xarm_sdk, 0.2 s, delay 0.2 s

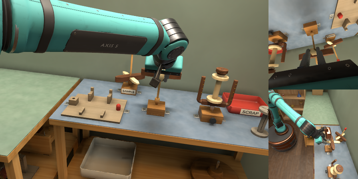R 580 -768 170, 63 -23 -74, 33 94 -1, 21. Camera -91 -510 453, 88 -22 -43, -20 -98 8
arm.set_servo_cartesian([579.8, -768.4, 170.4, -179.4, 42.4, 160.9])
arm.set_gripper_position(161)

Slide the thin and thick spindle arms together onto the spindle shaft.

arm.set_servo_cartesian([579.2, -767.6, 95.2, -179.4, 42.4, 160.9])
arm.set_gripper_position(0)
